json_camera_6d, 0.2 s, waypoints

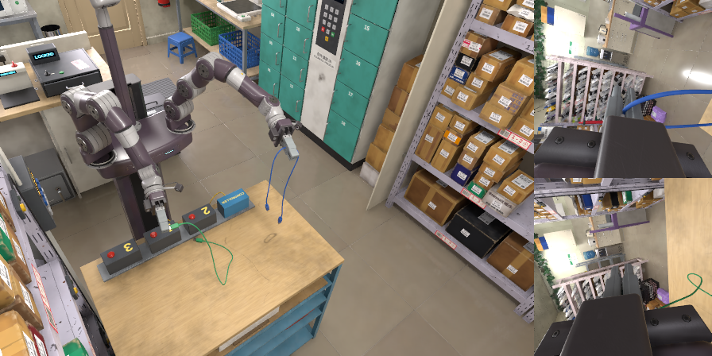R -353 173 1246, 36 87 -35, -27 46 85, 7. L 89 -77 1222, 36 83 -42, -26 52 81, 7. Base. Camera 1358, 5 -71 -70
{"right": {"position": [-0.353, 0.173, 1.246], "rotation": [-0.893, 0.209, -0.399, -0.272, 0.456, 0.848], "gripper": 0.007}, "left": {"position": [0.089, -0.077, 1.222], "rotation": [-0.895, 0.181, -0.408, -0.263, 0.525, 0.809], "gripper": 0.007}, "base": [0.000, 0.000, 0.000]}

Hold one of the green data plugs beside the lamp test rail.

{"right": {"position": [-0.323, 0.110, 1.212], "rotation": [-0.865, 0.074, -0.496, -0.382, 0.543, 0.748], "gripper": 0.000}, "left": {"position": [0.099, -0.009, 1.273], "rotation": [-0.826, 0.115, -0.551, -0.439, 0.480, 0.759], "gripper": 0.000}, "base": [0.000, 0.000, 0.000]}
